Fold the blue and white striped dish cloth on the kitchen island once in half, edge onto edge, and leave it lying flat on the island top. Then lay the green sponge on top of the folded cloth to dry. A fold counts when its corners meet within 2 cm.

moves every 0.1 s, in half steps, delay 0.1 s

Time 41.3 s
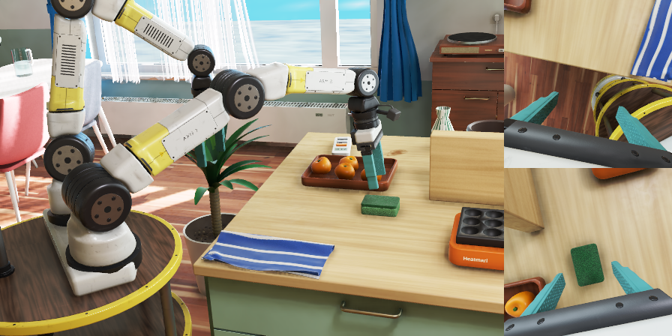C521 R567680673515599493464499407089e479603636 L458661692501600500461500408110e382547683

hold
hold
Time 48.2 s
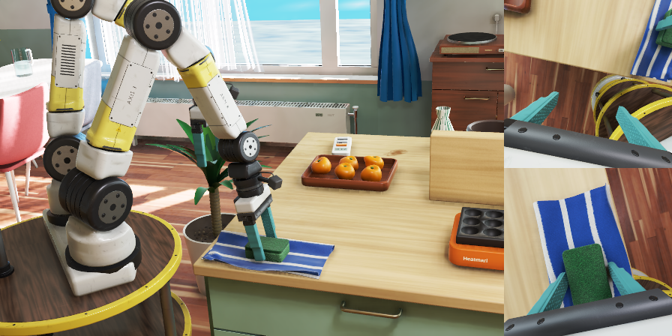C521 R490698622517598493461501408077e439554611 L457661692500600500461500408110e383547683

R497484499
R496460500
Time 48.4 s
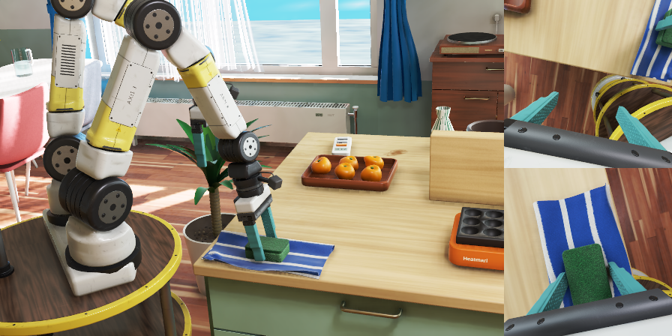C521 R490698622517598493461500408077e439554611 L458661692500600500461500408110e383547683

R489436501500500500508
R478422500
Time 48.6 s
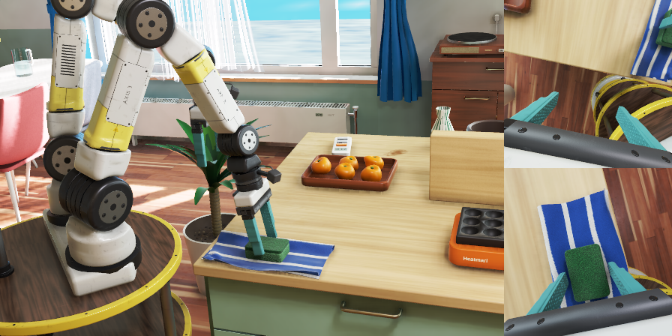C521 R490691622517598493461501408085e433551605 L457661692500600500461500408110e382547683

R469418500500500500515
R462420499
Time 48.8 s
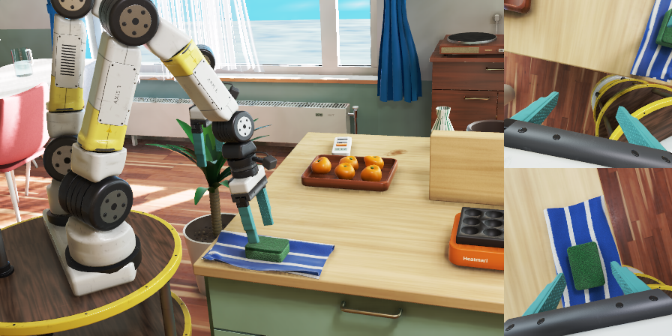C521 R486682622517598494461501408100e425547597 L457661692500600500461500408110e383547683

R461428497500500500510
R465440497
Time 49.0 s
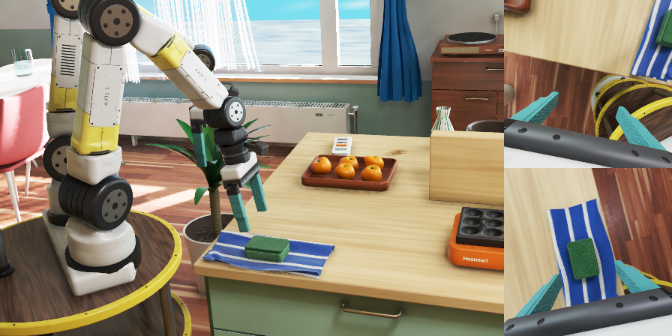C521 R483675622517598494461501408109e421546593 L457661692500600499461500408110e383547683

R477460498
R489482501
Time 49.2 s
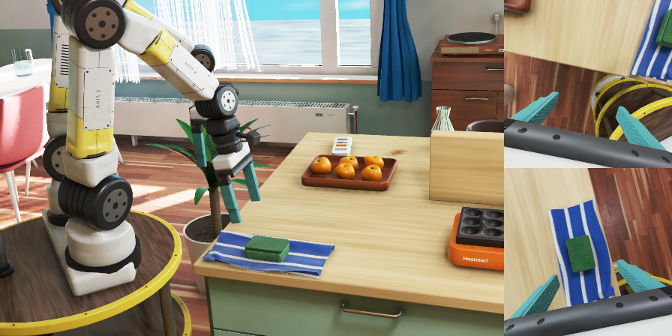C521 R480669622517598494461501408110e415546586 L457661692500600500461500408110e383547683

hold
hold
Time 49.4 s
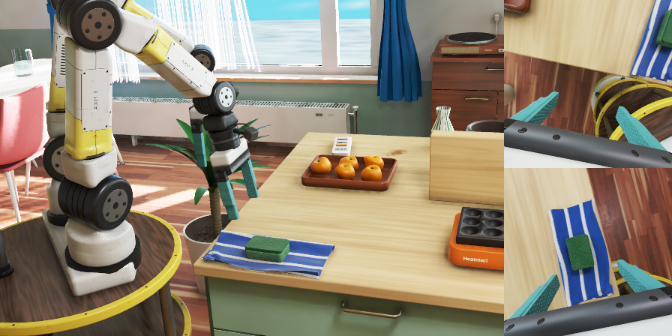C521 R479668622517598494461501408110e414546584 L458661692500600500461500408110e383547683

hold
hold
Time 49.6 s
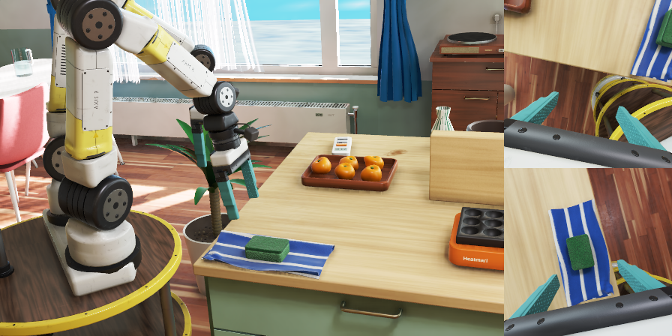C521 R479668622517598493461501408110e414546584 L458661692500600500461500408110e383547683

hold
hold
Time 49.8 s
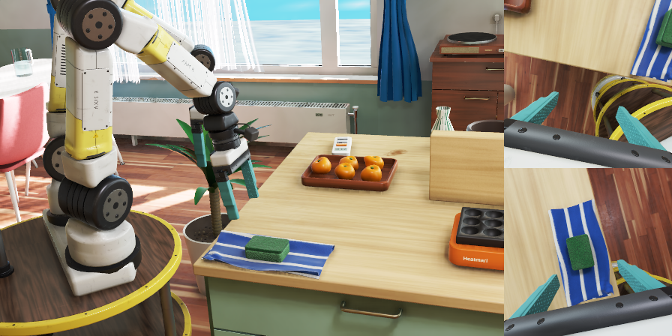C521 R479668622517598494461501408110e414546584 L457661692500600500461500408110e383547683

hold
hold
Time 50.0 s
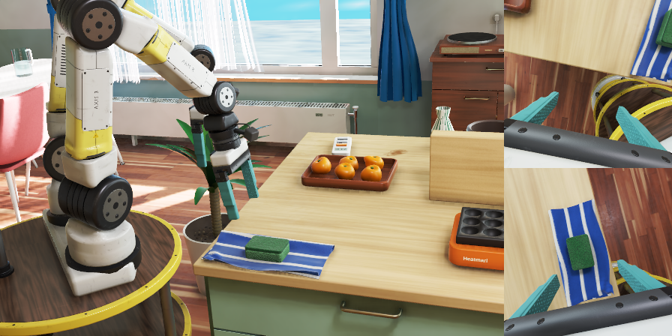C521 R479668622517598494461501408110e414546584 L457661692500600500461500408110e383547683

hold
hold
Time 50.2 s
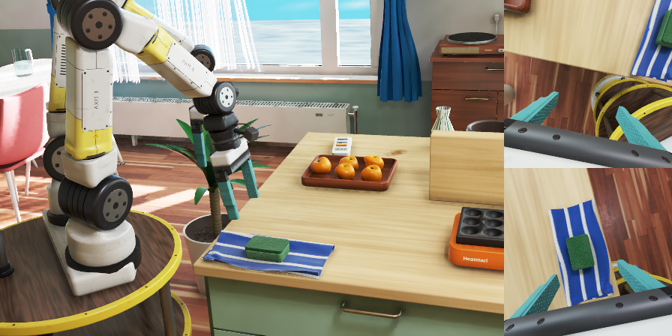C521 R479668622517598494461501408110e414546584 L457661692500600500461500408110e383547683

done
